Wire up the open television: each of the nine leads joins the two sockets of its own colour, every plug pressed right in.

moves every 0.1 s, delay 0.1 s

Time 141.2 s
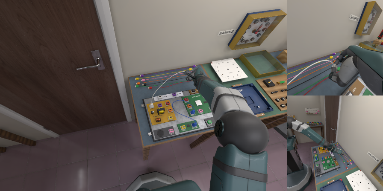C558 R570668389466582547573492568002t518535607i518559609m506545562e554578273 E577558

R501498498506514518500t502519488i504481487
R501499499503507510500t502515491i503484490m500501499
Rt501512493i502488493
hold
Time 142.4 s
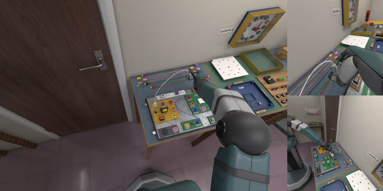C558 R569666389458568560584505553003t519535607i518559609m506546562e555577273 E577558

R500499499 B443501475
B438501474
B434502471
B432502469
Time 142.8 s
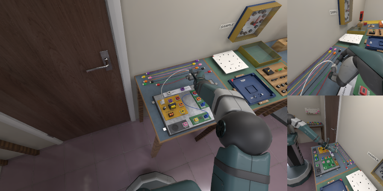C558 R570666389458568560584505553003t519535607i518559609m506546562e557577274 E577558

B430502469
B430502471
B431502471
R501500500 B434502472
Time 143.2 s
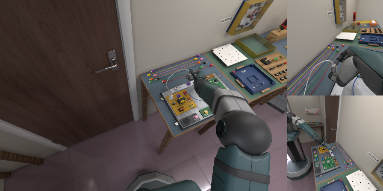C558 R570666389458568560584505553003t519535607i518559609m506546562e557577274 E577558

B439502473
B445502476
B452501480
B459501484
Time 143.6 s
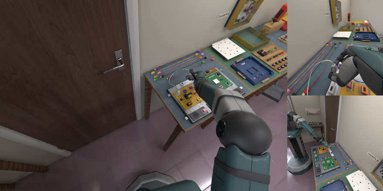C558 R570666389458568560584505553003t519535607i518559608m506546562e556577273 E577558

R499500500 B468501487
B478501490
B488500496
hold
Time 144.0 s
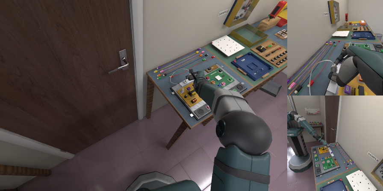C558 R570666389458568560584505553003t519535607i518559608m506546562e555577273 E577558

hold
hold
hold
hold
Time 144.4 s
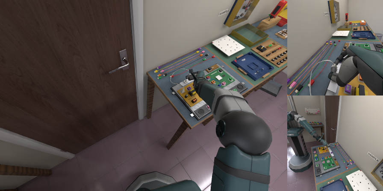C558 R570666389458568560584505553003t519535607i518559608m506546562e554577272 E577558

B500500500
hold
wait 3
R499504501499500500500t500510495
R498509502497499500500t500508496i502491495
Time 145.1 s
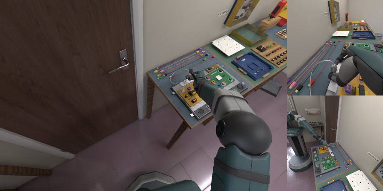C558 R570666389458568560584505553003t519535607i518559608m506546562e554577272 E577558

R497516505496498499500t499506497i501492496
R496520506495498499500t499505497i501493496
R496517505495498500500t499505498i501494497
R498511503497499500500t500505498i501495497
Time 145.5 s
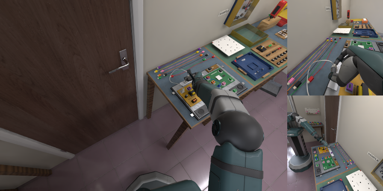C558 R568673391457572555583508555003t519534607i518559608m506546562e554582275 E577558

R499506501t500504498
Rm500499501
Ri501496498
Rm500499502
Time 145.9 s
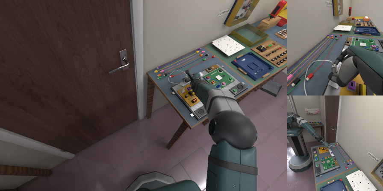C558 R568676392457573552583509555003t518534607i518559608m506545562e554585276 E577558

R501500500499500500500t501504499
R500502499496499500500
R500505499494499500500m500500501
R500505499495499500500m500500501
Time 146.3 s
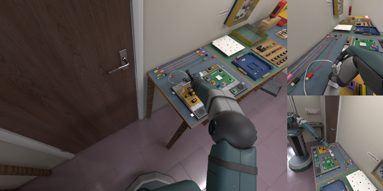C558 R568676392457575550582510556003t518534607i518559608m506544564e554585276 E577558

R500505499i500497498
R499503501502500500500m500500501
R499502503505500500500
R501502503506501500500
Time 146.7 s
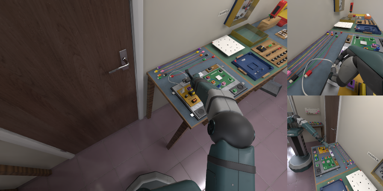C558 R567679391456576548582512556003t519534607i518559608m506544565e554587277 E577558

R503502502507501500500
R501502498509501499500
R499502495511501499500
R500502495511501500500i501496498
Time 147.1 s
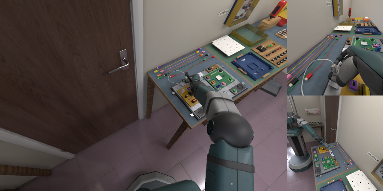C558 R568679392458570558583504556003t519534607i518559608m506544566e554588277 E577558

R502502497509501500500t500505498i501495498m500500499
R501502497507501499500t500505497m500500498
R499502496507500499500t500506497i501494497
R499502496507500499500t499507497
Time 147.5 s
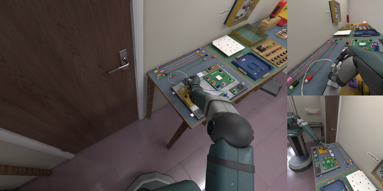C558 R568679391459563566584497555003t519534607i518559608m506544565e554588277 E577558

R500502497507500499500i501493497m500501499
Rt500507497
hold
hold
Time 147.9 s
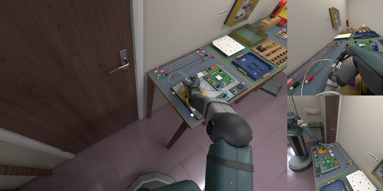C558 R568679391460558571584491554003t519535607i518559608m506545563e554589277 E577558

R500501500497499499500t500509495i502491495
R500501500496498498500t501517490i503484490m500499501
R499502500500500500500t502525483i505477483
R500502500506502504500t502523485i504479485
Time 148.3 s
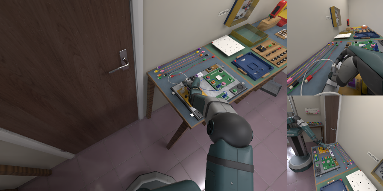C558 R568679391460560569583491555003t519535607i519559608m506545563e554589277 E577558

R500502500506502504500t502525483i504477483m500500499
R500503501
R500504501499500500500
R500505501497499498500
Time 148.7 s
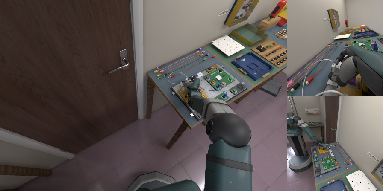C558 R568679391460554574585491553002t519535607i518559608m506545563e554590278 E577558

R499506501
R499507500
R500508500499500500500
R500509501
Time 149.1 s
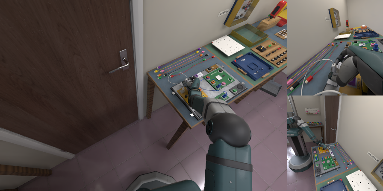C558 R568680391460557572584491554002t519535607i518559608m506545563e554590278 E577558

R500510501
R500510501
R499507500
hold
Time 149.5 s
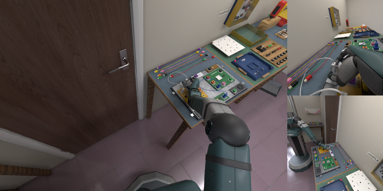C558 R568681391460557572584491554002t520535607i518559608m506545563e554592278 E577558

hold
R500502500t501522485i505480486
R500500500t500510495i502491495
Rt500499500i500501500
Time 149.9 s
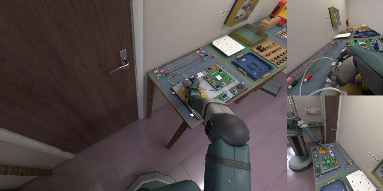C558 R568682391460557572584491554002t520535607i518559608m506545563e554592278 E577558

R500499500t500497500i500503500
R500496500t500496501
R500493500
R500488501t500499500i500502500m500500501
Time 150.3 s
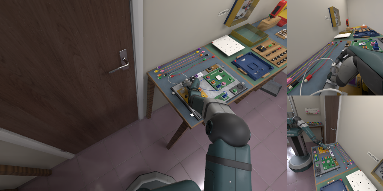C558 R568681391460557572584491554006t520532607i518562608m506545563e554591278 E577558

R500487501t499500499m500499505
R500490501t498500499m500498507
R500496501m500498508
Rt498499500m500500506
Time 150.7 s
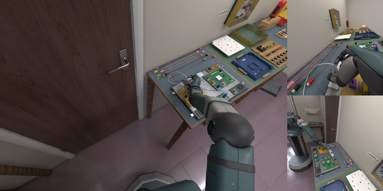C558 R568676391460557572584491554007t519531607i518563608m506543568e554588277 E577558

Rm500501504
Rt499505500i500495500m500501503
hold
Ri500495500
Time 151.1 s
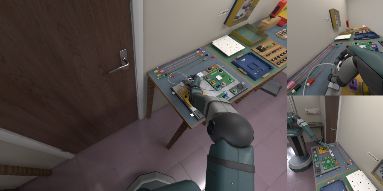C558 R568676391460557572584491554005t518533607i518561608m506543574e554588277 E577558

Ri501495500
Ri501495500
Rt500501500i501495500
Rt500502500i500495500
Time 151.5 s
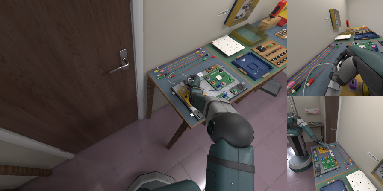C558 R568676391460557572584491554000t518536607i519555608m506543574e554588277 E577558

Rt500503500
Ri500495499
Rt500505499i501495498
Rt500505499
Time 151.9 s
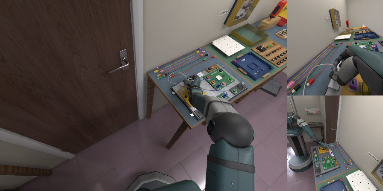C558 R568676391460557572584491554000t518538607i519552609m506543574e554588277 E577558

R500502500i500499499
R500504500t501507496i502493496m500500499
R499507500t502513491i503487491m500500497
R499510500t502518488i503483487
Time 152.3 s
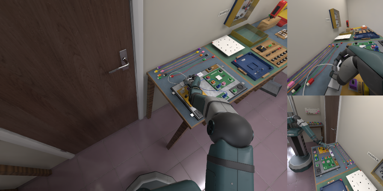C558 R568677392460557572584491554000t519541606i523549607m506543573e554589277 E577558

R500511500499500500500i500485489m500500497
R501514500i502485489m500500497
R501516500i503485489m500500497
R500518500m500500497
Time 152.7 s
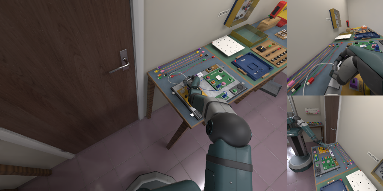C558 R568678392460557572584491554000t519541606i520549606m506544570e554590278 E577558

R500518500m500500497
R500518500m500500497
Rm500500497
Rm500500497
Rt500516490i503485490
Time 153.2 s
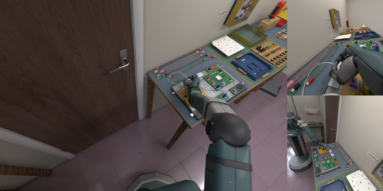C558 R568678393460557572584491554000t520541605i520549606m507544565e554591279 E577558

R500515500t499511494i502491494m500500501
R500512500t498500499i500504499m500500505
R500508500t497492502i498512502m500498507
R501504500t497490502i498514502m500500508
R501500499t496488503i497513503
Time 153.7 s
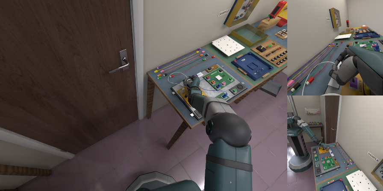C558 R568678392460557571584491554000t521541604i520553605m507543568e554590278 E577558

R501496497t496489503i498510503
R503491494t496492502i500502501
R507485491500501499500i500501500
R513481487498500495500t500500499i500499499
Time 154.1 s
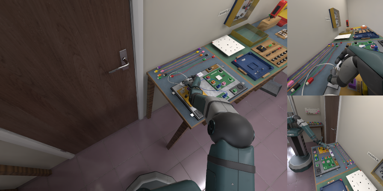C558 R569676390460558571584491554011t517528607i517566609m507543574e554587276 E577558

R519479486494497489500
R526481488489494480500
R532485491485490474500t501501500
R536490494482486470500
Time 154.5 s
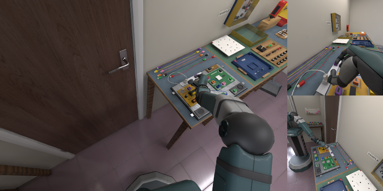C558 R577669385468569565580483558011t517528606i517565608m507543574e557577272 E577558

R538491496480483468500
R538493496479481468500
R539493496479479469500
R538495495479478471500
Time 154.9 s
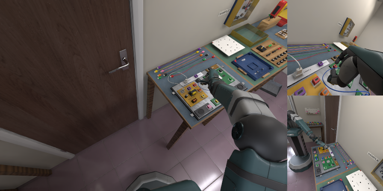C558 R593666382494593537552471581011t517529606i517565608m507543574e562575269 E577558

R538495495479477472500
R536495495480477475500
R532496495482478479500
R524497496487483485500
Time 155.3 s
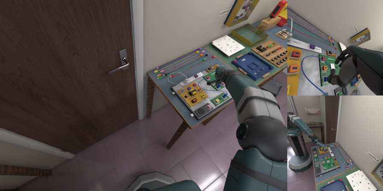C558 R610664379525596511512486598011t517529606i517565608m507543574e567580270 E577558

R516499497492489490500
R508500498496494495500
hold
hold
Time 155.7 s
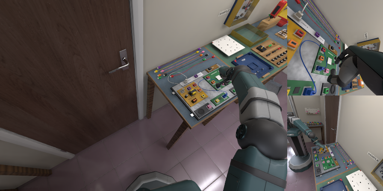C558 R618663378540592503493500600011t517529606i517565608m507543574e570584271 E577558

hold
B502500501
B507500504
B516500509
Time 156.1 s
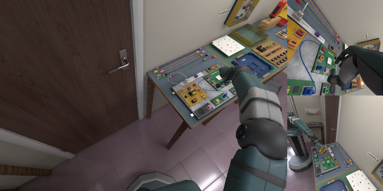C558 R618663377540592503493500600011t517529606i517565608m507543574e570584271 E577558

B525500514
B533501519
R501500500 B541501523
R499500501 B548501526
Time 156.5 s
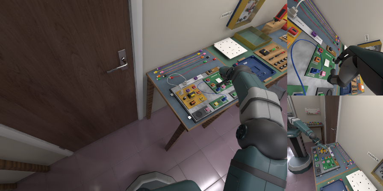C558 R618663378540592503493500600011t517529606i517565608m507543574e568584270 E577558

B554501529
B559502533
B563502536
B567502537
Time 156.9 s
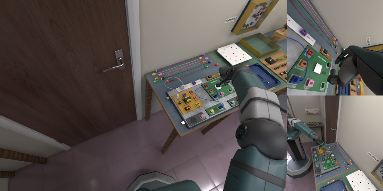C558 R618663378540592503493500600011t517529606i517565608m507543574e567584269 E577558

B570502537
B572503539
B572503540
B571503539
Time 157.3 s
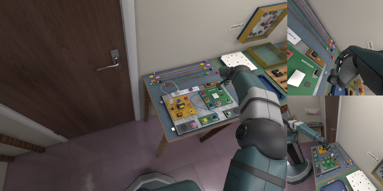C558 R618663378539592503493500600011t517529606i517565608m507543574e567584269 E577558

B569503537
B567503536
B564502533
B559502531
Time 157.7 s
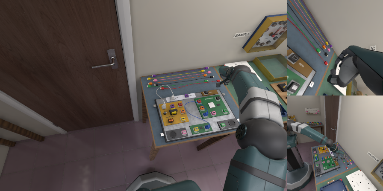C558 R618663378540592503493500600011t517529606i517565608m507543574e567584269 E577558

B553502529
B547502526
B540501520
B532501516
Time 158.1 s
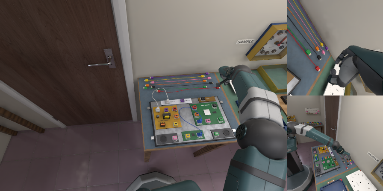C558 R618663378539592503493500600011t517529606i517565608m507543574e568584270 E577558

R501499499 B524501513
B516501509
hold
hold
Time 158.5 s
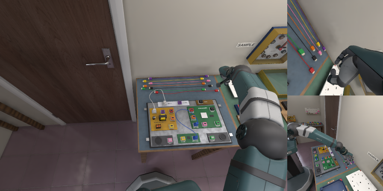C558 R618663377540592503493500600011t517529606i517565608m507543574e569585270 E577558

hold
hold
hold
hold
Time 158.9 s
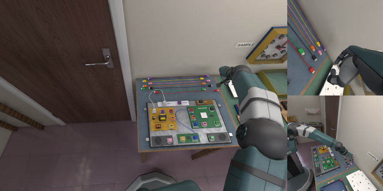C558 R618663378540592503493500600011t517529606i517565608m507543574e570585271 E577558

hold
hold
hold
R500511498 B500500500
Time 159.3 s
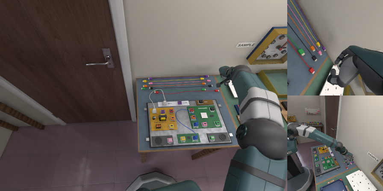C558 R618663378540592503493500600011t517529606i517565608m507543574e570585271 E577558

R501524497500501501500
R502539495500502502500
R502547495500503502500
R501545495
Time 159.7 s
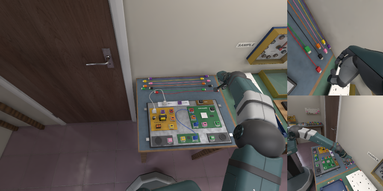C558 R619675376538592502495500600011t517529606i517565608m507543574e571589272 E577558

R500536497
R500525498
R500517499
R500510500
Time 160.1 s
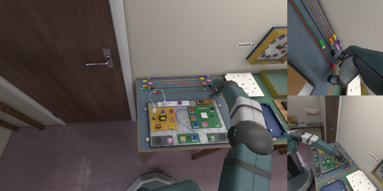C558 R619689375538593502496500600011t517529606i517565608m507543574e572597274 E577558

R500506500
hold
R500503500
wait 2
Rt500505500i500496501
hold
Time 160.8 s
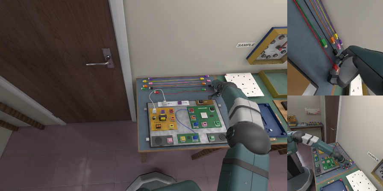C558 R619690375538593502496499600010t517529606i518565607m507543574e572600274 E577558

hold
Ri500495500
Rt500502500
Rt500498500i500495500
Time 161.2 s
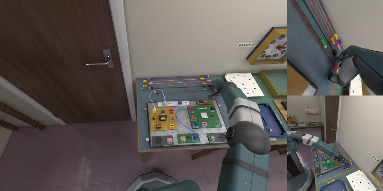C558 R619690376538593502496499600004t517533606i518562608m507543574e572600274 E577558

Rt501502498i501496498
R500504498t502511493i503488493m500500498
Rt503521487i504482488m500500497
Rt503523486i504480487m500500497
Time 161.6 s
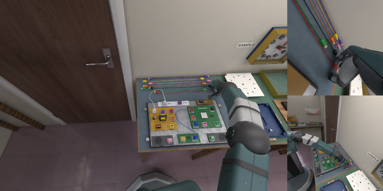C558 R619691376538593502496499600003t518534605i519559606m507543573e572600274 E577558

Rt503523486i503478486m500500497
Rm500500497
Rt503523485m500500497
Rm500500497
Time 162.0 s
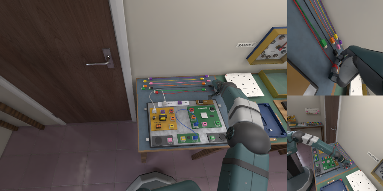C558 R619690376538593502496499600002t518534606i519559607m507544569e572600274 E577558

R500503499
R500502499m500500497
R500497499
R499489499500501501500
R502477499501503502500t503522485i504479485m500501498
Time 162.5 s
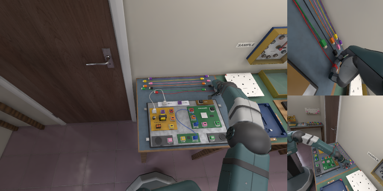C558 R618690375537593502496499600002t518534606i519559608m507544565e572599274 E577558

R505467499503507505500t502519488i503483488m500501497
R512463499506514510500t502515491i502486491
R520463499510523515500t501511494i501490494m500501498
R523470499511526518500i501490494
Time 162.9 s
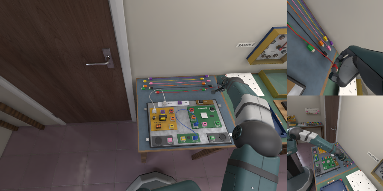C558 R622676375528596503512493599002t518535606i520559608m507545562e573589271 E577558

R519481499511524517500
R509489500511522516500
R496494502513521517500
R486497503515523520500m500500501
